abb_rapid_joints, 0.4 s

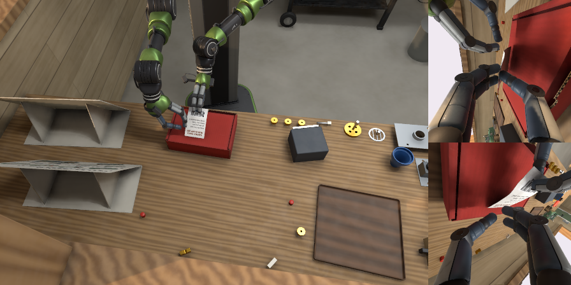R joints 12 5 92 -1 -77 -98, 568 -236 136, 30 57 -76, -16 82 55, 9, tips 0 -13 145, 12 12 147, -12 13 147. L joints -52 5 81 -20 -58 38, 515 -166 140, 90 -33 -29, -27 10 -96, 0, tips 0 7 144, 12 -7 146, -12 -6 146. Torso joints 828. Base. Camera 1211 -173 1057, -51 4 -86, 16 99 -4
T_ROB_R: MoveAbsJ [11.6,5.2,92.4,-1.4,-77.1,-98.0], vmax, fine, tool0;
T_ROB_R: g_MoveTo 8.6;
T_ROB_R: Set_thumb [0.0,-13.3,145.4];
T_ROB_R: Set_index [11.5,12.3,146.6];
T_ROB_R: Set_middle [-11.5,12.7,146.6];
T_ROB_L: MoveAbsJ [-51.7,4.7,80.6,-19.8,-57.8,37.7], vmax, fine, tool0;
T_ROB_L: g_MoveTo 0.0;
T_ROB_L: Set_thumb [0.0,6.6,144.2];
T_ROB_L: Set_index [11.5,-6.8,145.9];
T_ROB_L: Set_middle [-11.5,-6.5,146.0];
Set_torso [827.5];
Set_base [0.0,0.0,0.0];

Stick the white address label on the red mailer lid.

T_ROB_R: MoveAbsJ [8.8,4.4,92.1,-2.4,-76.2,-95.1], vmax, fine, tool0;
T_ROB_R: g_MoveTo 9.0;
T_ROB_R: Set_thumb [0.0,-13.9,146.1];
T_ROB_R: Set_index [11.5,12.2,146.9];
T_ROB_R: Set_middle [-11.5,13.0,146.7];
T_ROB_L: MoveAbsJ [-50.3,7.6,77.3,-12.4,-65.4,33.1], vmax, fine, tool0;
T_ROB_L: g_MoveTo 0.5;
T_ROB_L: Set_thumb [0.0,0.5,141.2];
T_ROB_L: Set_index [11.5,-1.1,143.3];
T_ROB_L: Set_middle [-11.5,-0.5,143.4];
Set_base [0.1,0.0,0.0];
